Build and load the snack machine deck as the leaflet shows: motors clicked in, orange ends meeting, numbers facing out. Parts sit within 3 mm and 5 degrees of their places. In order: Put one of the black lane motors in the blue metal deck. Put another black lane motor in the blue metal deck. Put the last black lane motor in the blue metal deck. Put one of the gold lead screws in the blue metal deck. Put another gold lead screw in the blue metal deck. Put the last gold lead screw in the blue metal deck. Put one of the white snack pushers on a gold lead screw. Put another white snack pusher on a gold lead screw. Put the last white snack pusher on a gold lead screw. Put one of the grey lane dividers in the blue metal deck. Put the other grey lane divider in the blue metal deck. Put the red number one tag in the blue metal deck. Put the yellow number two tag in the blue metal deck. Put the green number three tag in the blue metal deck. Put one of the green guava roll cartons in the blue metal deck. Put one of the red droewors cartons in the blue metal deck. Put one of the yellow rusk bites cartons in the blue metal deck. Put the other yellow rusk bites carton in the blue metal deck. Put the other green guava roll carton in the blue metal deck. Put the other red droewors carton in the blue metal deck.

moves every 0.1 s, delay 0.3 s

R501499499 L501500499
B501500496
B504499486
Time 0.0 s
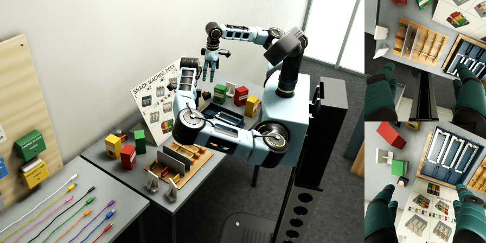C538 R540726631500600500472500404112t519434631i519566631m481566631r481434631e615686640 L512721541500600500528500596112t519566631i519434631m481434631r481566631e510677465

B507497473
B511495460
B514494448
B516493438
B518492431
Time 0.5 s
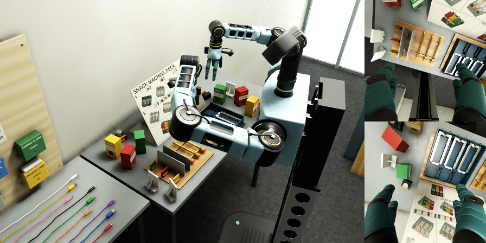C538 R545726636500600500467500406112t519434631i519566631m481566631r481434631e619686641 L512721548500600500533500594112t519566631i519434631m481434631r481566631e507677471

B519491427
L501499498 B520491425
B520491425
L500499498 B519491427
B517492433
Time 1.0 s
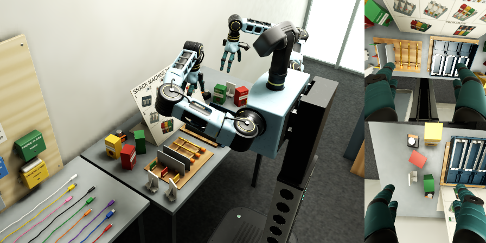C538 R570726655500600500445500417112t519434631i519566631m481566631r481434631e642686642 L516721578500600500555500583112t519566631i519434631m481434631r481566631e494677502

B516493442
B513494452
B510496463
B506498477
B502499490
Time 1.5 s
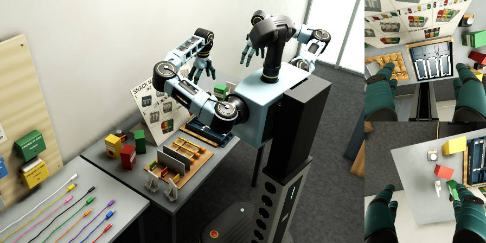C538 R600726668500600499426499433112t519434631i519566631m481566631r481434631e666686637 L528721606500600500574500567112t519566631i519434631m481434631r481566631e488677539

hold
hold
hold
hold
R499498495500493500500t500506500i500494500m500494500r500506500 L491499492500498500500t500494500i500506500m500506500r500494500
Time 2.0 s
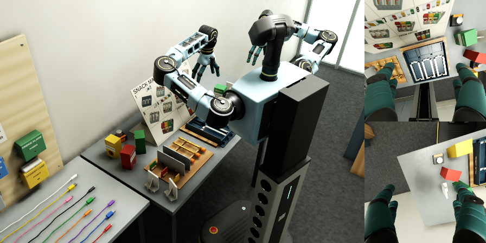C538 R607726669500600500422500437112t519434631i519566631m481566631r481434631e674686634 L532721612500600500578500563112t519566631i519434631m481434631r481566631e488677550

R499497489500484500500t500512500i500488500m500488500r500512500 L482498484500495500500t500488500i500512500m500512500r500488500
R498499482500475500500t500512500 L470500472500491500500t500488500i500512500m500512500r500488500
R497504478500468500500t500511500i500489500m500489500r500511500 L462504465500488500500t500489500i500511500m500511500r500489500
R497511476500463500500t500511500i500489500m500489500r500511500 L456507459500486500500t500489500i500511500m500511500r500489500
R498517474500459500500t500511500i500489500m500489500r500511500 L454508455500484500500t500489500i500511500m500511500r500489500
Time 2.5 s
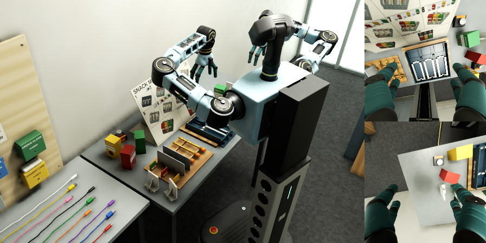C538 R607726668500600499430499429099t519443631i519558632m481558632r481442632e674686634 L529721609500600500576500565099t519557631i519442631m481442631r481558631e486678548

R498523473500458500500t500511500i500489500m500489500r500511500 L454507452499482500500t500489500i500511500m500511500r500489500
R498528473500458500500t500511500i500490500m500490500r500510500 L454507451499481500500t500489500i500511500m500511500r500489500
R498536474500459500500t500511500i500489500m500489500r500511500 L454507451499480500500t500489500i500511500m500511500r500489500
R497542475500460500500t500512500i500489500m500489500r500511500 L454507451499480500500t500488500i500511500m500511500r500489500
R498548478500465500500t500512500i500489500m500489500r500511500 L454507451499479500500t500488500i500512500m500512500r500488500e497509438
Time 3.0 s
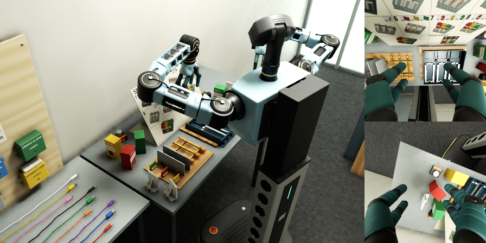C538 R606734656500600500486500401064t519461631i519541632m481541632r481459632e677691632 L508724590500600501557499582064t519539631i519459631m481459631r481541631e473682522

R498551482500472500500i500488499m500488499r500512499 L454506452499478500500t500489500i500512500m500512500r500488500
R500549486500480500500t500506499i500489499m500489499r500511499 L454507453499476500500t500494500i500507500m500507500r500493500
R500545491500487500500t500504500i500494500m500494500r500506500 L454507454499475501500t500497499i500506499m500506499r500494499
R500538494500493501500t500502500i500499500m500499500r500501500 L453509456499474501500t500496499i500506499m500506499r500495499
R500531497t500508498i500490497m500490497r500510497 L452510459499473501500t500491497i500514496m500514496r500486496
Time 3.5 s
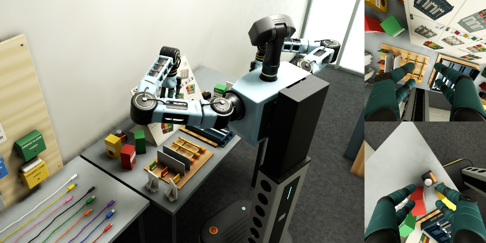C538 R605752648500600500531500405035t519476632i519527631m481527631r481473631e679695630 L490727571501600501531499595033t519523631i519474632m481474632r481527632e471686500

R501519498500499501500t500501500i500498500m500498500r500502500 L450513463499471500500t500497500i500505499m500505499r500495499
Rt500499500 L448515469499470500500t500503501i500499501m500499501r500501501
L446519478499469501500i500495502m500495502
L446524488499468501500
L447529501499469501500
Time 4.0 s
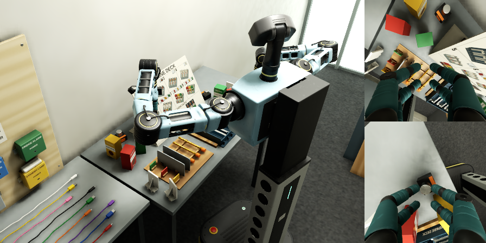C538 R605766646500600500540500408021t519482631i519519630m481519630r481481630e678696631 L469732554501600501492499600016t519516630i519484629m481484629r481516629e476691480

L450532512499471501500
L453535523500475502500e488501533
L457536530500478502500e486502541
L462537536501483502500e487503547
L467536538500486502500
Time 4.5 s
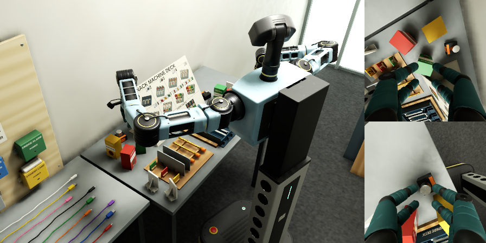C538 R605767646500600500540500408025t519479631i519521631m481521631r481479631e678696631 L445745554502600500446501584025t519521631i519480631m481479631r481521631e474694484

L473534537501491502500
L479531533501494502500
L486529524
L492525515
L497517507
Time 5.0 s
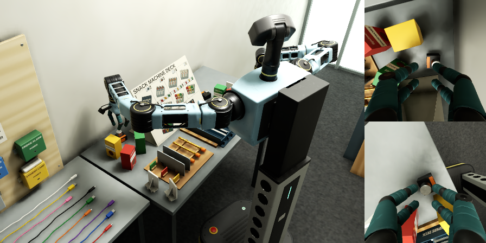C538 R605767647500600500540500408025t519479631i519521631m481521631r481479631e678696631 L432758568502600499432502573025t519521631i519479631m481479631r481521631e470695500

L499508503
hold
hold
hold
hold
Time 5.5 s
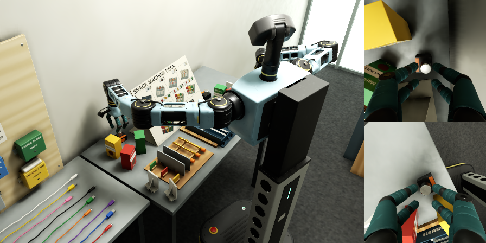C538 R605767646500600500540500408025t519479631i519521631m481521631r481479631e678696631 L429767573500600500430500572025t519521631i519479631m481479631r481521631e470699510

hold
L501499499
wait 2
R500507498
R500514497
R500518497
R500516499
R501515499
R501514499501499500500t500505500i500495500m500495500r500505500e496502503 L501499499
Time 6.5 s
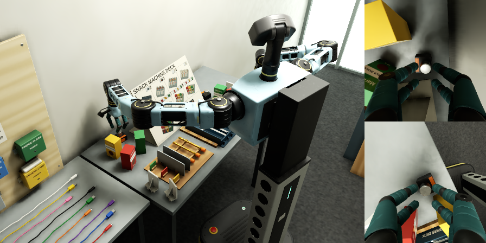C538 R604769646500600499540500408025t519479631i519521631m481521631r481479631e678696631 L429767573500600500430500572025t519521631i519479631m481479631r481521631e470699509

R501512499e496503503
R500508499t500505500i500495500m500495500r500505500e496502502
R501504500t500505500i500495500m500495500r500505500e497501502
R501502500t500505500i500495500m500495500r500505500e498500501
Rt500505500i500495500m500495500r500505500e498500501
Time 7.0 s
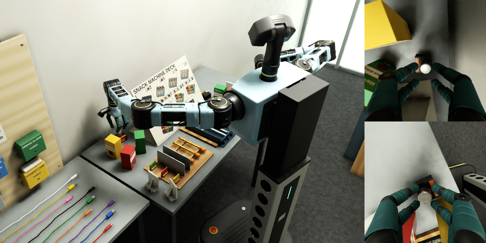C538 R604776646500600500541500409019t519482631i519518631m481518631r481482631e676697633 L429767573500600500430500572025t519521631i519479631m481479631r481521631e470699509

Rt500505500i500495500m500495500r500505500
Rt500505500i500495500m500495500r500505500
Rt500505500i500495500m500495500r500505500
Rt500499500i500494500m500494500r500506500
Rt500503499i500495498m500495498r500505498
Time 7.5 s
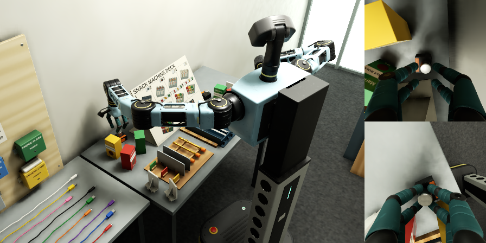C538 R604777646500600500541500409005t519490631i519511631m481511631r481489631e676697633 L429767573500600500430500572025t519521631i519479631m481479631r481521631e470699509

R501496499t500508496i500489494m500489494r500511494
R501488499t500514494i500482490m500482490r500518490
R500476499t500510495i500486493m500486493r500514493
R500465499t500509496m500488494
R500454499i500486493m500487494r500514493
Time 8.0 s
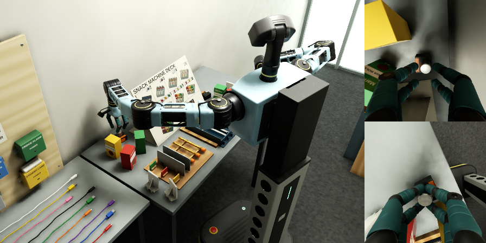C538 R605776646500600500541500409000t519493631i519507631m481507630r481493631e676697633 L429767573500600500430500572025t519521631i519479631m481479631r481521631e470699509

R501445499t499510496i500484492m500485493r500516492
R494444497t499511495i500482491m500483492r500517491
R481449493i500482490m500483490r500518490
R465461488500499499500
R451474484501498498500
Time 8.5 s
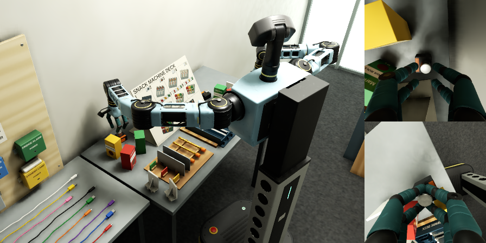C538 R604759646500600501541501409000t519495630i519506631m481506630r481494630e679697630 L429767573500600500430500572025t519521631i519479631m481479631r481521631e470699509

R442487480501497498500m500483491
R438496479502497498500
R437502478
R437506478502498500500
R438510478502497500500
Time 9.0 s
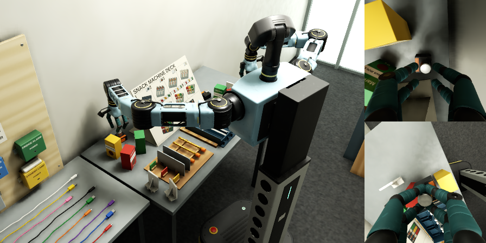C538 R587745641502600502543501410000t519495630i519506631m481505630r481494630e665687640 L429767573500600500430500572025t519521631i519479631m481479631r481521631e470699509

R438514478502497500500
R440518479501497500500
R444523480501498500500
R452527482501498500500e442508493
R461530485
